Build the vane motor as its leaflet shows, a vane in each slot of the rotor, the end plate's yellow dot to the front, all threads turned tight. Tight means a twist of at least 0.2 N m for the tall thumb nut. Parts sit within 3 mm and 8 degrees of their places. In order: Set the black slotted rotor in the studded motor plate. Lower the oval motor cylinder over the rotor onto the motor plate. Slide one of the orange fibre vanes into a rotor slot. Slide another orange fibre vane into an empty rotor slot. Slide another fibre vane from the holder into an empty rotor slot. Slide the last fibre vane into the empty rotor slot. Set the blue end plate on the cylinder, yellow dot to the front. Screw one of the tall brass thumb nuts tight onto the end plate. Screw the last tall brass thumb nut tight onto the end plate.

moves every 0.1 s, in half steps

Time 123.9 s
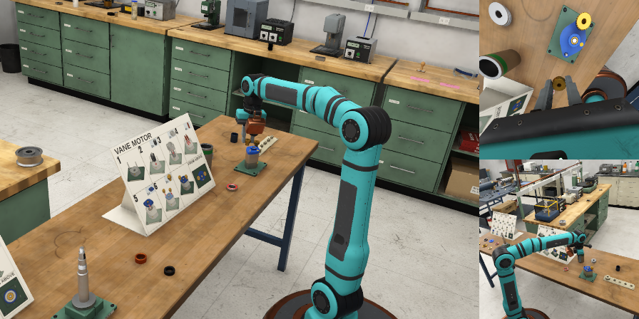C527 R529694681499600499597501523025

R527514558502476500500
R515532532
R507538511501496498500
R501532503
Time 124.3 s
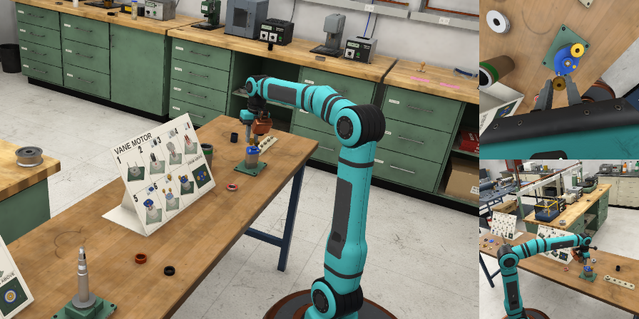C527 R532699689500600499594501534025

R500518500
hold
hold
R501498496
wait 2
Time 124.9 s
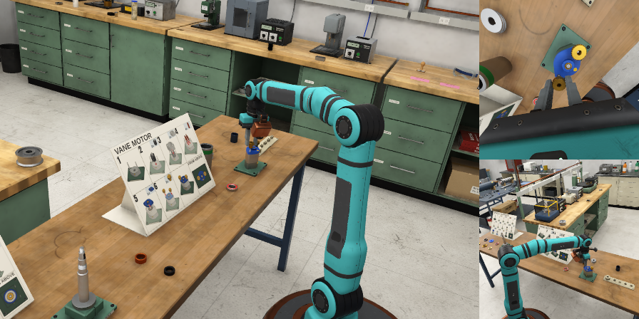C527 R532702689500600499594500534025

hold
hold
hold
R501496496
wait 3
R501500496
R501502496
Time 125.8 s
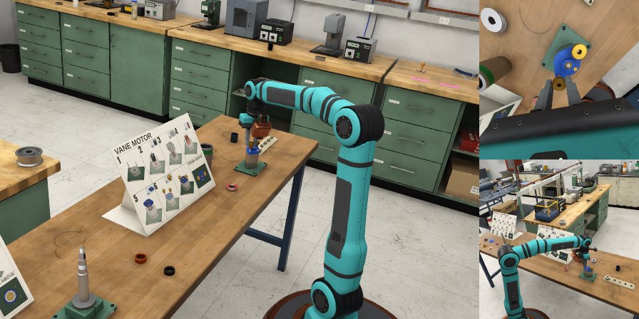C527 R532702689500600499594500534025

R501506498
R501508498
R501512498
R501512498
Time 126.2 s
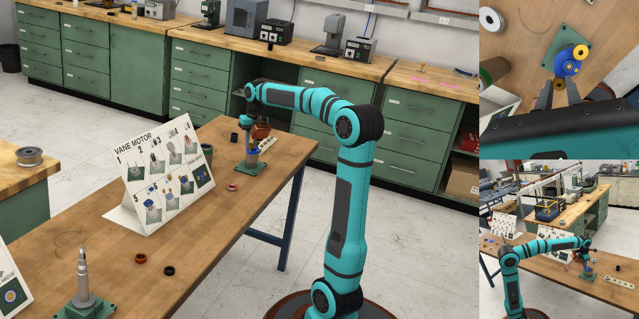C527 R532704689500600499594500534025

R501508498
R503506499
hold
hold
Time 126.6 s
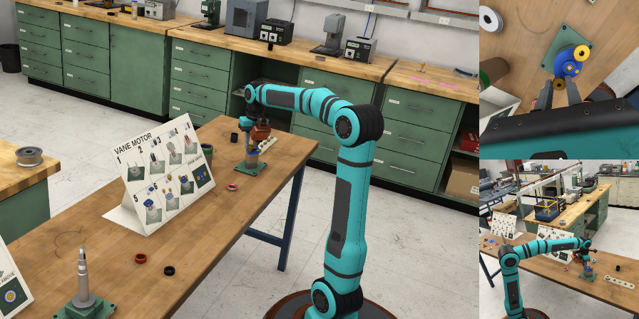C527 R532705689500600499594500534025

R501502498502528501500
R501502498502562501500
R503502499500596500500
R502502498500614500500
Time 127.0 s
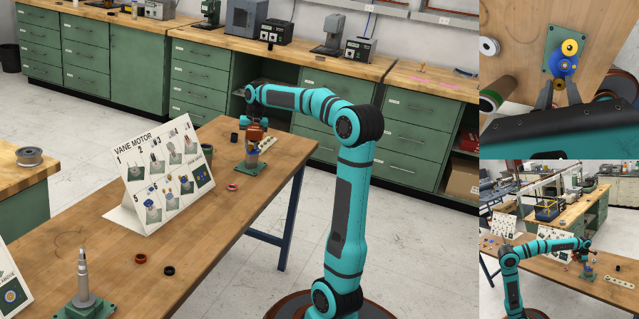C527 R532705689500600500600500494025

R502502498500624500500
R502502498500628500500
R501502497500630500500
R503502498500630500500
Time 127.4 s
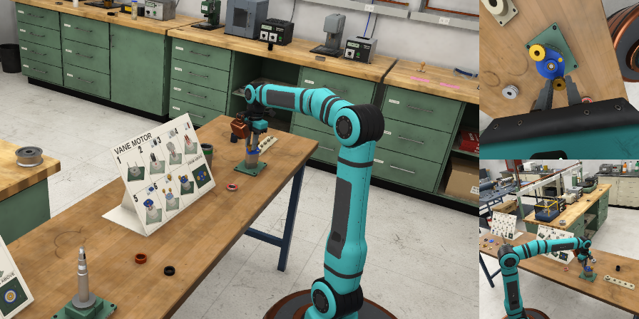C527 R532705689500600500565500424025

R503502497500630500500
R502502497500630500500
R502502496500630500500
R503502496498630500500
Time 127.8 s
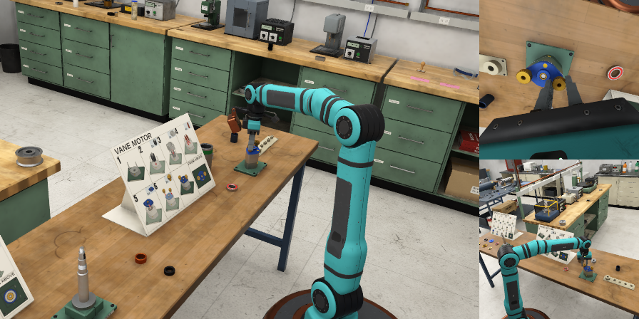C527 R532705689500600500489500401025

R502502498498630500500
R502502498498630500500
R501502497500630500500
R500502497500630500500
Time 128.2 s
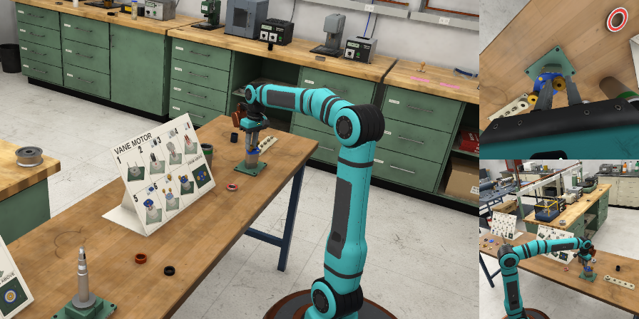C527 R532705689499600500420499440025

R501502499499630499500
R501502498498630499500
R501502498498628499500
R500502498500628500500
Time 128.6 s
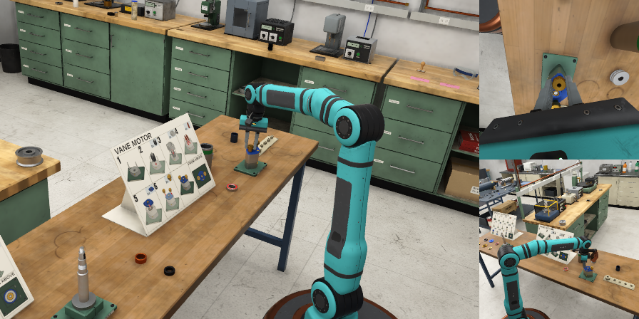C527 R532705689499600500401500517025

R502502498500630500500
R501502498500630500500
R501502497499630498500
R502502499499630498500
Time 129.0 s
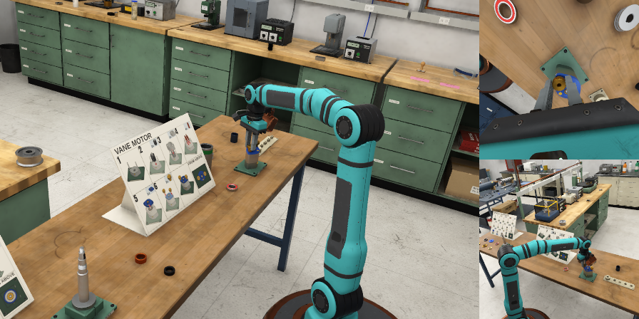C527 R532705689500600500445500583025

R501502498498630499500
R501502498498630499500
R502502499498630499500
R502502498498630500500
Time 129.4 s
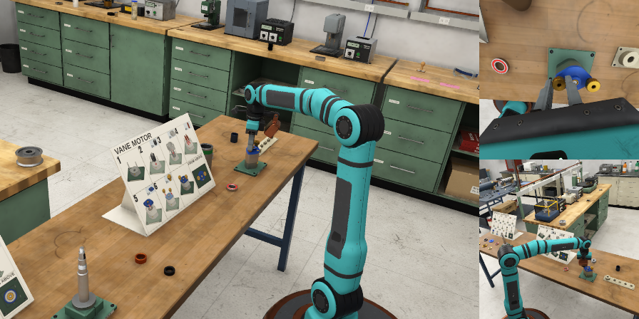C527 R532705689500600500523500597025

R502502498498620500500
R501502497498604501500
R501502497498574501500
hold
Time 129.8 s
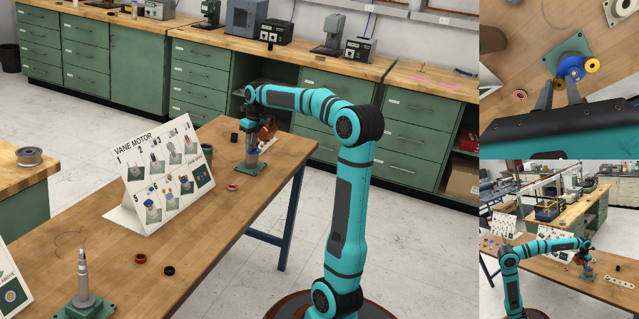C527 R532705689500600500574500568025

hold
hold
R501502498500496500510
R501502498500472500500
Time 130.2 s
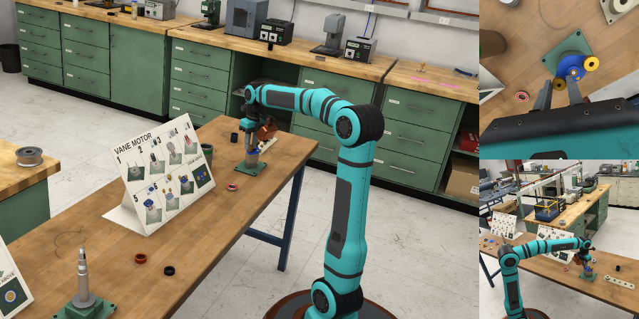C527 R532706689500600500574500567035

R501502499499440501500
R503498497499408501500
R502496496500386500500
R501496497500376500500
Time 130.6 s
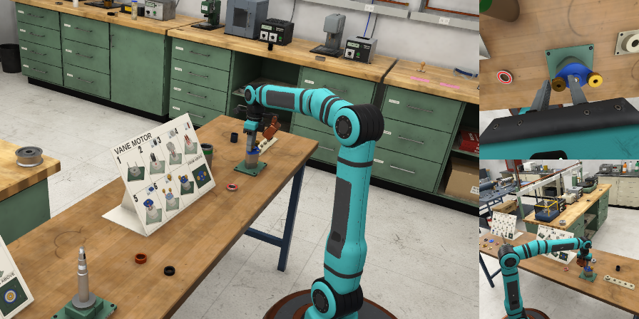C527 R532706689500600499524501597035

R501496497502372499500
R502498498502372502500
R502498498502372502500
R502496499500372500500
